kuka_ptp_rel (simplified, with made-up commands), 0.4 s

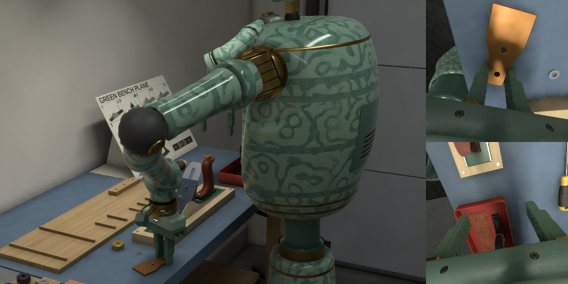R joints 102 47 -111 131 109 -88 20, 374 -177 1073, 1 1 -100, 100 1 1, 80. L joints 70 73 -121 129 61 -65 162, 270 320 893, 1 -1 -100, 95 -32 1, 23. Torso joints 458. Base. Camera -453 1501 1616, 43 -85 -30, -89 -45 0

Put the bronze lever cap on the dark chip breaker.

R: PTP_REL {A1 0.01, A2 0.10, A3 -0.01, A4 0.10, A5 -0.05, A6 0.01, A7 0.01}
L: PTP_REL {A1 3.18, A2 2.93, A3 0.88, A4 4.16, A5 4.32, A6 -4.03, A7 -0.61}
L: GRIP(0.2)
